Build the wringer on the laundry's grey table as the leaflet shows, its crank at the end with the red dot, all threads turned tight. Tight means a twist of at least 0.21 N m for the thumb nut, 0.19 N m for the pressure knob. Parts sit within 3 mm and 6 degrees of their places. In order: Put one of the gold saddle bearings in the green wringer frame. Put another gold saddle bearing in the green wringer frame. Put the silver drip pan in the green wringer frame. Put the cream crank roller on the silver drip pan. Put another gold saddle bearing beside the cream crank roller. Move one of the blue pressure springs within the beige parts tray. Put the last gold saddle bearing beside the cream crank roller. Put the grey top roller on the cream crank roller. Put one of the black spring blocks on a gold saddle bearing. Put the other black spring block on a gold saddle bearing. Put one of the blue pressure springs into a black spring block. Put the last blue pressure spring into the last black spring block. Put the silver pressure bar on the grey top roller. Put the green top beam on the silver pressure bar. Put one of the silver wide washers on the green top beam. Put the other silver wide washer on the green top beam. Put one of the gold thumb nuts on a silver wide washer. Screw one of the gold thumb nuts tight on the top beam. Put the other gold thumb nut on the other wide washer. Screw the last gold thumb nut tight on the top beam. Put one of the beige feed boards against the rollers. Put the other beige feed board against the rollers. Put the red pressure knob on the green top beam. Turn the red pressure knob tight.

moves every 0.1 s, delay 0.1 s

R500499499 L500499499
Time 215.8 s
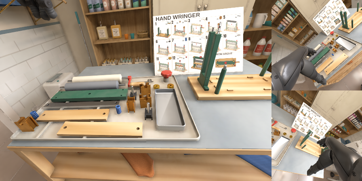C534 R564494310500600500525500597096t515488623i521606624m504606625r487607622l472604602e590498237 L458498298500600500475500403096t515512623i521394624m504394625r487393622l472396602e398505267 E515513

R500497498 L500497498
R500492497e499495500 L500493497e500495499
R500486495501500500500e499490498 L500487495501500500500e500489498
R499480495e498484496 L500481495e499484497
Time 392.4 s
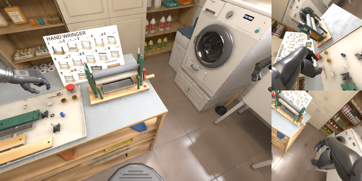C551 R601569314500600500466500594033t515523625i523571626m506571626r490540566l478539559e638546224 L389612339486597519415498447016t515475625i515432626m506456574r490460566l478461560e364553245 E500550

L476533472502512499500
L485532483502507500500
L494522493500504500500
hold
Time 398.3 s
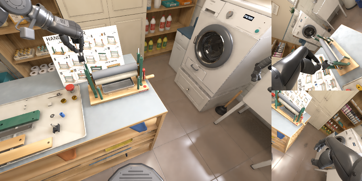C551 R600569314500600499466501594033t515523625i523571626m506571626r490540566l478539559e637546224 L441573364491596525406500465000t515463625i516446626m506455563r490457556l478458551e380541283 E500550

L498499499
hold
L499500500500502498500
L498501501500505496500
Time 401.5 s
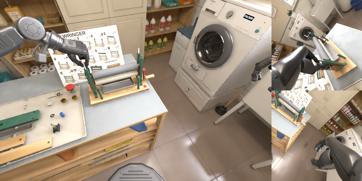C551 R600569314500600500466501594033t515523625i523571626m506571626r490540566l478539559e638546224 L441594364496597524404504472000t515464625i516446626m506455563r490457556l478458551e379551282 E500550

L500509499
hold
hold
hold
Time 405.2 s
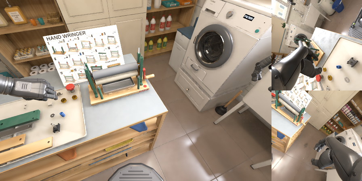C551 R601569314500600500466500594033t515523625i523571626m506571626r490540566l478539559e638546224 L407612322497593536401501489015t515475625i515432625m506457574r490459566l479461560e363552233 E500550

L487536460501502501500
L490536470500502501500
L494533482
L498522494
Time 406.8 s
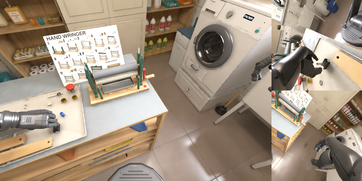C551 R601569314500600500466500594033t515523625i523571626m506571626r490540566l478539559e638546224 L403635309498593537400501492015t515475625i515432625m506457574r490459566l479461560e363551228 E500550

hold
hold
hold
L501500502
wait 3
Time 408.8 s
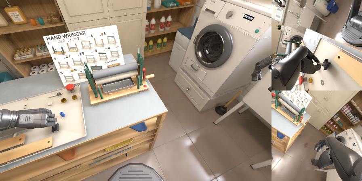C551 R601569314500600500466500594033t515523625i523571626m506571626r490540566l478539559e638546224 L403632309498593537400501492000t515463625i516444626m506457574r490459565l479461559e363550227 E500550

L528457521i502510497m500500497r500500497
L535462527m500500497l500500498
L539465531m500500497r500500497l500500498
L540467532
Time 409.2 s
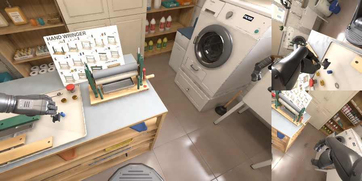C551 R601569314500600500466500594033t515523625i523571626m506571626r490540566l478539559e638546225 L412616316497593537400501492000t515461624i516444626m506457570r490459562l479460556e363551230 E500550

L540469531m500500497r500500497l500499498
L541469531
L542470532m500500497r500499497l500499498
L542471532
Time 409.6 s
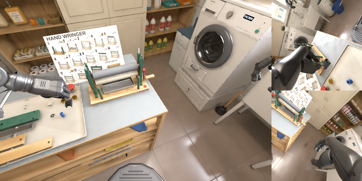C551 R601569314500600500466501594033t515523625i523571626m506571626r490540566l478539559e638546224 L427603328497593537400500492000t515461624i517444626m506456566r490459559l479459554e364553246 E500550

L542472533m500499498l500499498e515493552
L542473533
L542474533m500499498r500499499
L543476532
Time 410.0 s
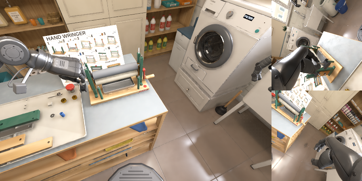C551 R601569314500600500466501594033t515523625i523571626m506571626r490540566l478539559e638546224 L446591342497593537400500492000t515461624i517444626m506455564r490458557l478458551e372550271 E500550

L543476533
L543477533
L544479534
L544480534e539486539
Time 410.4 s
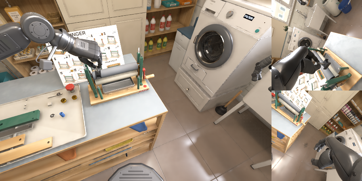C551 R600569314500600500466501594033t515523625i523571626m506571626r490540566l478539559e638546224 L461583353498593537400500492000t515461624i517444626m507455563r490458556l478458551e381548285 E500550

L545481534
L545482534
L545484534501499499500
L544486534
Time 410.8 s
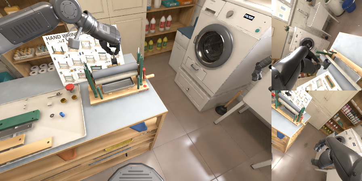C551 R600569314500600500466501594033t515523625i523571626m506571626r490540566l478539559e637546224 L481575368497593537400500492000t515461624i517444626m507455563r490458556l478458551e402542303 E500550

L544487534e553492525
L545488535e557491521
L540492531
L532500525
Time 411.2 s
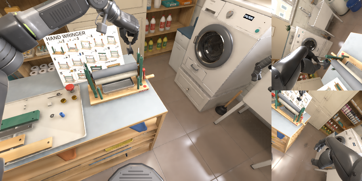C551 R600569314500600499466501594033t515523625i523571626m506571626r490540566l478539559e637546224 L499571382498593537400501491000t515461624i517444626m507455563r490458556l478458551e424540312 E500550

L520503516t502491497r499499499
L508502507
hold
hold
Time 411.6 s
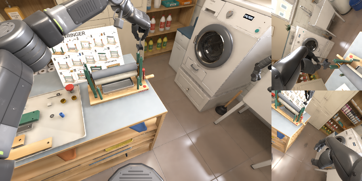C551 R600570314500600499466501594033t515523625i523571626m506571626r490540566l478539559e637546224 L506572388498593537400501491000t516461624i517444626m507455563r490457556l478458551e431540314 E500550

L498499499501500500500
L499499499
L498500499499498497500
L496501499498495495500
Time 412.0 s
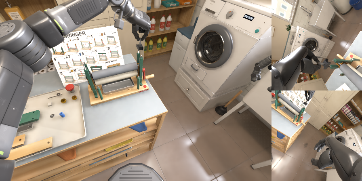C551 R600569314500600499466501594033t515523625i523571626m506571626r490540566l478539559e637546224 L506572388498593538400501491000t516461624i517444626m507455563r490457556l478458551e432541314 E500550

hold
L497501499500498498500
L498507499
L499515499
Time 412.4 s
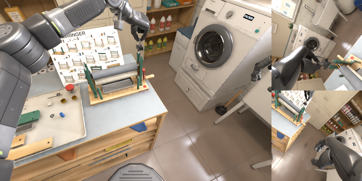C551 R600569314500600499466501594033t515523625i523571626m506571626r490540566l478539559e637546224 L505573388501593536401506487000t516461624i517444626m507455563r490457556l478458551e429542314 E500550

L499519500
L499518500
L499513499
L499509498
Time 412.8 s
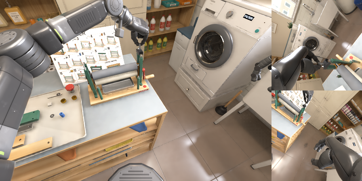C551 R600569314500600499466501594033t515523625i523571626m506571626r490540566l478539559e637546224 L505581388500593536401506487000t516461624i517444626m507455563r490457556l478458551e428546314 E500550

L499506499
L499506499e500501500
Le500498500
Re500500499 L499500499
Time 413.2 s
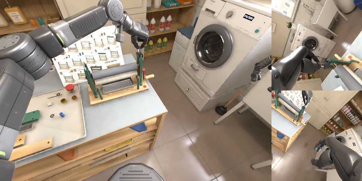C551 R600569314500600499466501594033t515523625i523571626m506571626r490540566l478539559e637546224 L505584388501593536401506487000t516461624i517444626m507455563r490457556l478458551e428548314 E500550

L498499499
hold
hold
hold
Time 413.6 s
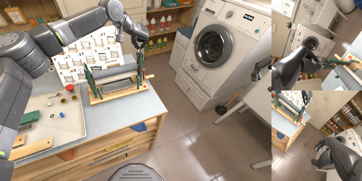C551 R600569314500600499466501594033t515523625i523571626m506571626r490540566l478539559e637546224 L505584388501593536401506487000t516461624i517444626m507455563r490457556l478458551e428546314 E500550

hold
L498498497
hold
hold
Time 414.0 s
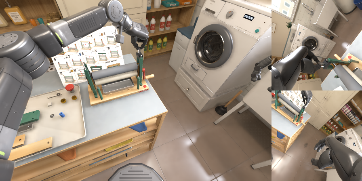C551 R600569314500600499466501594033t515523625i523571626m506571626r490540566l478539559e637546224 L505584388501593536401506487000t516461624i517444626m507455563r490457556l478458551e427546314 E500550

hold
L499506499499500500500
L499514499
L499520499
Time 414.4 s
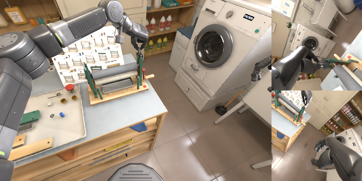C551 R600569314500600499466501594033t515523625i523571626m506571626r490540566l478539559e637546224 L505586388500593536401506486000t516461624i517444626m507455563r490457556l478458551e427547314 E500550

L499519500499500500500
L499518500
L499515499499500500500
L499511499
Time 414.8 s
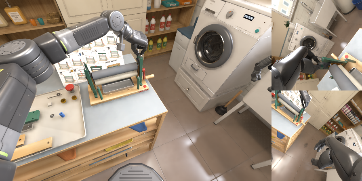C551 R600569314500600499466501594033t515523625i523571626m506571626r490540566l478539559e637546224 L505594388500594534401505486000t516461624i517444626m507455563r490457556l478458551e428552314 E500550

L499508499
L499504499
hold
hold
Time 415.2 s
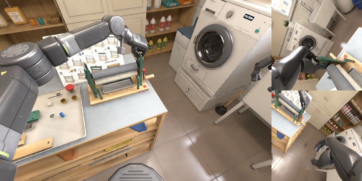C551 R600569314500600499466501594033t515523625i523571626m506571626r490540566l478539559e637546224 L505597388500594534401505486000t516461624i517444626m507455563r490457556l478458551e428553314 E500550

hold
Lt501496499i501506498
Lt501500500i500501500
Lt500501500i500499500
Lt500501500i500498500
Lt500502500i500498500
Lt500503500i500497500
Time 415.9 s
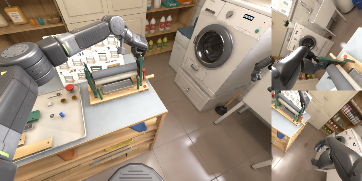C551 R600569314500600499466501594033t515523625i523571626m506571626r490540566l478539559e637546224 L505597388500594534401505486000t516463625i517442626m507455563r490457556l478458551e428553314 E500550

Lt500505500i499496500m500501504r500502504l501502502
Ll500501503
Lt499503500m500501508r500502507l501502506
Ll500500504
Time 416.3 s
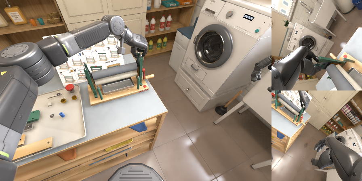C551 R600569314500600499466501594033t515523625i523571626m506571626r490540566l478539559e637546224 L505597388500594534401505486006t516468625i516438626m507456566r490459559l478460553e428553314 E500550

Li499500499r500500504l500500502
Lm500500502l500500502
Lm500500502r500500502
Lm500500502r500500502
Lm500500502l501500501
hold
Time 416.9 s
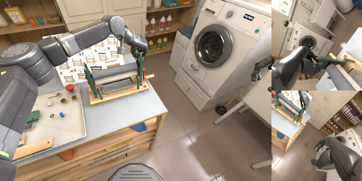C551 R600569314500600499466501594033t515523625i523571626m506571626r490540566l478539559e637546224 L505597388500594534401505486006t515469625i515437625m507457573r490459565l478460558e428553314 E500550

hold
L499482499t500506500i500495500l500501501
L496467496500501500500t500508500i500492500
L486467483500503500500
L474485468499506501500e462492489
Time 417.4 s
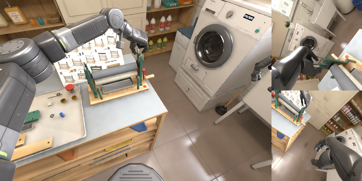C551 R600569314500600499466501594033t515523625i523571626m506571626r490540566l478539559e637546223 L504589387500594534401505487015t515474625i515432625m507457574r490459566l478461560e427551314 E500550

L465501458499508501500e451500484
L462510455498508500500e448505479
L460518454498509500500
L460518455498509500500
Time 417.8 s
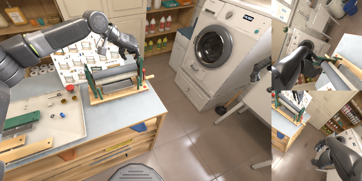C551 R600570314500600499466501594033t515523625i523571626m506571626r490540566l478539559e637545224 L492590371503594533400504497018t515476625i515429625m507457574r490459566l478461560e410550308 E500550

L460516456498510501500
L459517457498510501500
L457518460498510501500e462510467
L455519461498510500500e463508464
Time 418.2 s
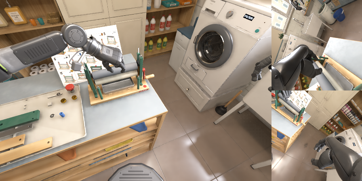C551 R600569314500600500466500594033t515523625i523571626m506571626r490540566l478539559e637546224 L477596355506595532401503510018t515476625i515429625m507457574r490459566l478461560e393555297 E500550

L454520463498510501500
L453522465498511501500
L452520468498511501500
L450521471498511501500
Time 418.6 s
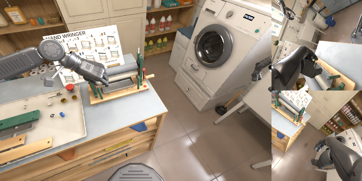C551 R601569314500600500466500594033t515523625i523571626m506571626r490540566l478539559e637546224 L459604341509595529403502523018t515476625i515429625m507457574r490459566l478461560e379558283 E500550

L449522474498512501500
L448523477498512501500
L447524480498512501500e487500472
L446523484498512502500e490498477
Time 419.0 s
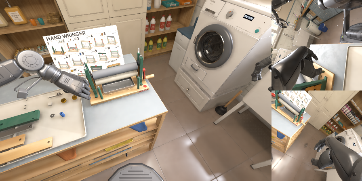C551 R601569314500600500466500594033t515523625i523571626m506571626r490540566l478539559e638546224 L439613330512596525407502538018t515476625i515429625m507457574r490459566l478461560e371560269 E500550

L446523489498512502500e494499485
L445524493498513502500e497502491
L444525497499513502500e500504499
L446525500499512502500e502506504
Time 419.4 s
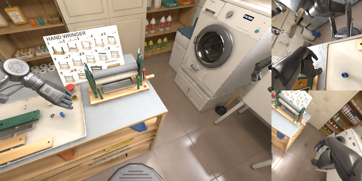C551 R601569314500600500466500594033t515523625i523571626m506571626r490540566l478539559e638546224 L418622326515597521415501553018t515476625i515429625m507457574r490459566l478461560e368560262 E500550

L458528502499509502500e503507506
L474529502499506501500
L489520502500503501500
hold
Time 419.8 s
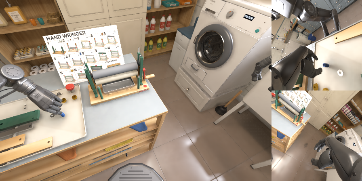C551 R601569314500600500466501594033t515523625i523571626m506571626r490540566l478539559e638546224 L404633326516597519422501562018t515476625i515429625m507457574r490459566l478461560e369562263 E500550

L500500501
hold
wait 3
L501500502
hold
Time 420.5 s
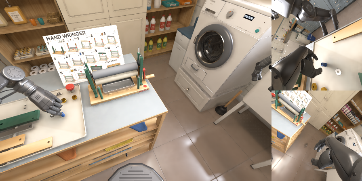C551 R601569314500600500466501594033t515523625i523571626m506571626r490540566l478539559e638546224 L403633326515597519422500562018t515476625i515429625m507457574r490459566l478461560e370563264 E500550

hold
hold
L501508500
L501516501500501500500
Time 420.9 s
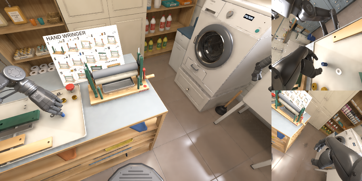C551 R601569314500600500466501594033t515523625i523571626m506571626r490540566l478539559e638546224 L404634327515597519422500562018t515476625i515429625m507457574r490459566l478461560e370563264 E500550

L501521501
L500518501
L500511500
hold
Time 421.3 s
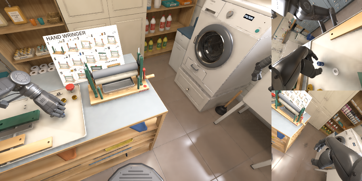C551 R601569314500600500466501594033t515523625i523571626m506571626r490540566l478539559e638546224 L404641327516597519422500563018t515476625i515429625m507457574r490459566l478461560e371566266 E500550

hold
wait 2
Lt500495500i500502500
Lt500493500i500504500
Li500504500
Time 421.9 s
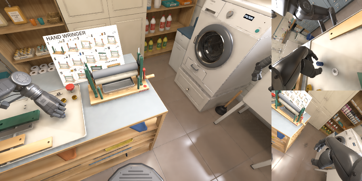C551 R601569314500600500466501594033t515523625i523571626m506571626r490540566l478539559e638546224 L404641327515597519422500563016t515474625i515430625m507457574r490459566l478461560e371566266 E500550

Lt500494500i500504500
Lt500495500i500504500
Lt500495500i500504500
Lt500495500i500505500
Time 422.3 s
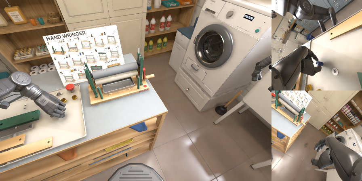C551 R601569314500600500466501594033t515523625i523571626m506571626r490540566l478539559e638546224 L404641327515597519422500563006t515467625i515435625m507457574r490459566l478461560e371566266 E500550

Lt500495500i500505500
Lt500497499i500502499
Lt501493497i501506498m500500499r500500499l501499499
Lt501491496i501508497m500500497r500500497l501499497
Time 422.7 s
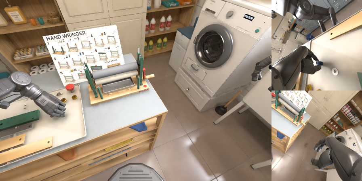C551 R601569314500600500466500594033t515523625i523571626m506571626r490540566l478539559e638546224 L404641327515597519422500563003t515465625i515437626m507457574r490459566l478461560e371566266 E500550

hold
Li501509498m500500497r500500497l501500497
Lm500500497r500500497l501500498
Lm500500497l500500498
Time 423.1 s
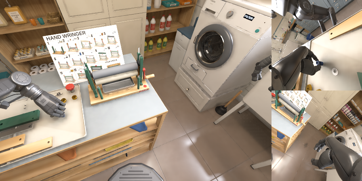C551 R601569314500600500466501594033t515523625i523571626m506571626r490540566l478539559e638546224 L404641327515597519422500563002t515464624i515438625m507456571r490459562l479460556e371566266 E500550

Lm500500497r500500497l500500498
L500490500
L500474501m500500497r500499497l500499498
L503458504500498500500
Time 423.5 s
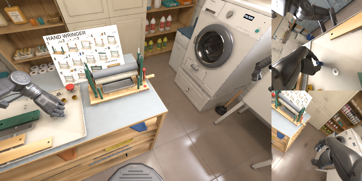C551 R601569314500600500466501594033t515523625i523571626m506571626r490540566l478539559e638546224 L404639327515597519422500563002t515464624i515438626m507456567r490460559l479460554e371566266 E500550

L509448509500495500500t500492498m500500497r500499498l500499498
L515445514499491500500e498482500
L520445520499488500500
L523448523500487500500t501491498m500499498r500499499l500499499
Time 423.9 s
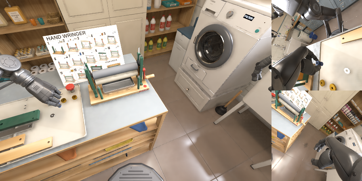C551 R601569314500600500466500594033t515523625i523571626m506571626r490540566l478539559e638546224 L408620331514597520417500556002t515465624i515438626m507456564r490459557l478459552e369561265 E500550

L525449525500486500500
L525451526500485500500
L526451527500484500500
L528454528500483500500
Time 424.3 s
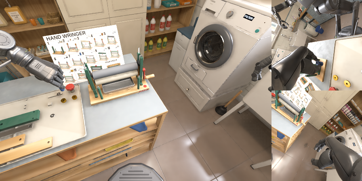C551 R601569314500600500466501594033t515523625i523571626m506571626r490540566l478539559e638546224 L417600340509597522408500539002t515464625i515438626m507455563r490458556l478458551e371556269 E500550

L530456530500482499500
L532459532500481499500e514484524
L533463533501480500500
L533473533501480500500
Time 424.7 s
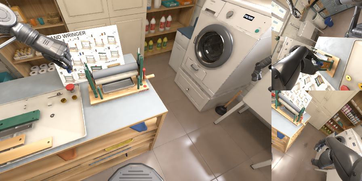C551 R601569314500600500466501594033t515523625i523571626m506571626r490540566l478539559e638546224 L429583352504597523401500516002t515464625i515438626m507455562r490458556l478458551e376552278 E500550

L532487532501481500500
L524507525500486500500
L513525513500492500500
L502530503
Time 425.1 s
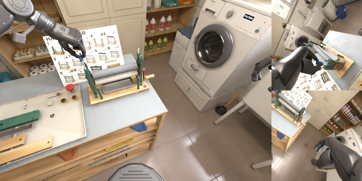C551 R600569314500600499466501594033t515523625i523571626m506571626r490540566l478539559e637546224 L440580363498597523400500493002t514464625i515438626m507455562r490458556l478458551e382548287 E500550

L498519499
hold
hold
hold
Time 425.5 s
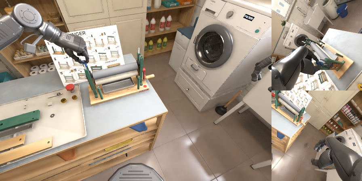C551 R601569314500600500466501594033t515523625i523571626m506571626r490540566l478539559e638546224 L440587364498597524400500492002t515464625i515438626m507455562r490458556l478458551e382551286 E500550

L500499500
hold
hold
L499499499
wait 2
L499499500
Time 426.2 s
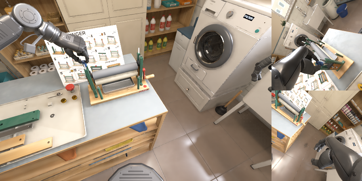C551 R600569314500600500466501594033t515523625i523571626m506571626r490540566l478539559e638546224 L440587364498597524400500492002t515464625i515438626m507455562r490458556l478458551e382551286 E500550

hold
L499500500
L499503500
L499506500
L499508500
L499508500e499500499
